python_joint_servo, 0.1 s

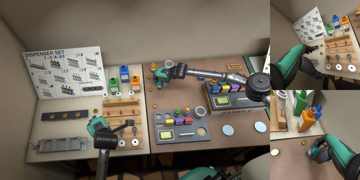R joints 91 23 -103 58 78 -40 28, 689 -110 62, 0 1 -100, 96 28 0, 21, tips 16 29 124, 23 63 125, 7 66 125, -10 40 62, -21 40 56. L joints 78 69 -59 109 65 -76 38, 538 295 241, 1 1 -100, -100 0 -1, 96, tips 15 12 123, 21 -106 124, 4 -106 125, -13 -107 122, -28 -104 102. Torso joints 269. Base. Camera 216 294 1056, 45 -23 -87, -53 -84 -6
right.servo_j([1.581, 0.408, -1.803, 1.011, 1.361, -0.701, 0.481])
right.gripper.move(0.021)
right.move_thumb(0.016, 0.029, 0.124)
right.move_index(0.023, 0.063, 0.125)
right.move_middle(0.007, 0.066, 0.125)
right.move_ring(-0.010, 0.040, 0.062)
right.move_little(-0.021, 0.040, 0.056)
left.servo_j([1.364, 1.198, -1.038, 1.906, 1.140, -1.325, 0.667])
left.gripper.move(0.096)
left.move_thumb(0.015, 0.012, 0.123)
left.move_index(0.021, -0.106, 0.124)
left.move_middle(0.004, -0.106, 0.125)
left.move_ring(-0.013, -0.107, 0.122)
left.move_little(-0.028, -0.104, 0.102)
torso.move(0.269)
base.move(0.000, 0.000, 0.000)

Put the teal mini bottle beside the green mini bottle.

right.gripper.move(0.006)
right.move_thumb(0.016, 0.040, 0.121)
right.move_index(0.023, 0.057, 0.124)
right.move_middle(0.006, 0.059, 0.123)
right.move_ring(-0.010, 0.040, 0.059)
right.move_little(-0.021, 0.040, 0.055)
